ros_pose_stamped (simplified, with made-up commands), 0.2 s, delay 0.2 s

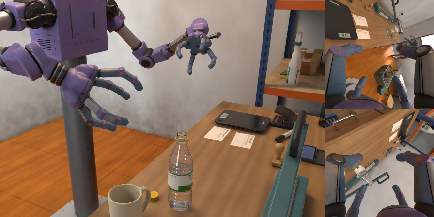R 647 -467 233, 68 51 -52, 51 17 84, 132, tips 0 -76 179, 75 0 179, 0 75 179, -75 0 179. L 605 191 251, 26 -83 -49, 48 -32 82, 132, tips 0 76 179, 75 0 179, 0 -75 179, -75 0 179. Camera 1124 -1132 530, -44 83 -35, 88 47 0
right_pose: {position: {x: 0.6470, y: -0.4674, z: 0.2335}, orientation: {x: 0.455, y: 0.745, z: 0.454, w: 0.181}}
right_gripper: {position: 0.1316}
right_thumb: {thumb_x: 0.0000, thumb_y: -0.0758, thumb_z: 0.1791}
right_index: {index_x: 0.0754, index_y: 0.0000, index_z: 0.1787}
right_middle: {middle_x: 0.0000, middle_y: 0.0754, middle_z: 0.1787}
right_ring: {ring_x: -0.0754, ring_y: 0.0000, ring_z: 0.1787}
left_pose: {position: {x: 0.6047, y: 0.1910, z: 0.2508}, orientation: {x: 0.814, y: 0.284, z: -0.016, w: 0.507}}
left_gripper: {position: 0.1320}
left_thumb: {thumb_x: 0.0000, thumb_y: 0.0761, thumb_z: 0.1792}
left_index: {index_x: 0.0755, index_y: 0.0000, index_z: 0.1787}
left_middle: {middle_x: 0.0000, middle_y: -0.0755, middle_z: 0.1790}
left_ring: {ring_x: -0.0755, ring_y: 0.0000, ring_z: 0.1790}

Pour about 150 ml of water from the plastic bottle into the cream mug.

right_pose: {position: {x: 0.6782, y: -0.4701, z: 0.2091}, orientation: {x: 0.494, y: 0.632, z: 0.540, w: 0.253}}
right_gripper: {position: 0.1319}
right_thumb: {thumb_x: 0.0000, thumb_y: -0.0761, thumb_z: 0.1791}
right_index: {index_x: 0.0758, index_y: 0.0000, index_z: 0.1787}
right_middle: {middle_x: 0.0000, middle_y: 0.0758, middle_z: 0.1787}
right_ring: {ring_x: -0.0758, ring_y: 0.0000, ring_z: 0.1787}
left_pose: {position: {x: 0.6622, y: 0.1166, z: 0.2128}, orientation: {x: 0.745, y: 0.348, z: -0.079, w: 0.563}}
left_gripper: {position: 0.1322}
left_thumb: {thumb_x: 0.0000, thumb_y: 0.0761, thumb_z: 0.1793}
left_index: {index_x: 0.0759, index_y: 0.0000, index_z: 0.1787}
left_middle: {middle_x: 0.0000, middle_y: -0.0763, middle_z: 0.1787}
left_ring: {ring_x: -0.0763, ring_y: 0.0000, ring_z: 0.1787}
